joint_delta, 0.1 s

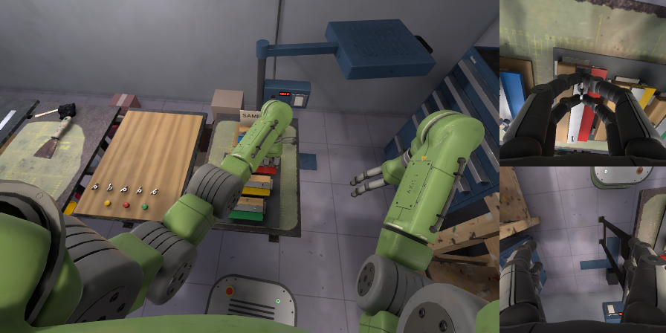R joints 18 -31 96 51 111 158 3, 433 -311 204, 0 0 -100, 0 100 0, 126, tips 18 -74 147, 18 74 147, -18 74 147, -18 -74 147. L joints -20 21 46 23 35 -109 66, 583 15 53, 0 0 -100, -98 -20 0, 0, tips 18 5 146, 18 -8 147, -18 -8 146, -18 5 146. Torso joints 748. Base. Camera 100 11 780, 52 9 -85, 17 -99 0

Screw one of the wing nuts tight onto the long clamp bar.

R500501500498500500500500 L500503472534507487201501t499492496i501513494m501511495r501489495 B500500500
